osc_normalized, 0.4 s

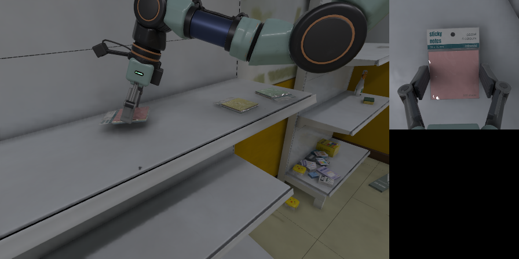R 468 349 1176, 22 36 -90, 86 -52 0, 77. Base. Camera 1 480 1357, 73 -50 -47, -59 -80 -6

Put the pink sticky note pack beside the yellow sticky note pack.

[-0.184, -0.263, 0.007, 0.006, 0.006, -0.579, -0.40, 0.000, 0.000, 0.000]
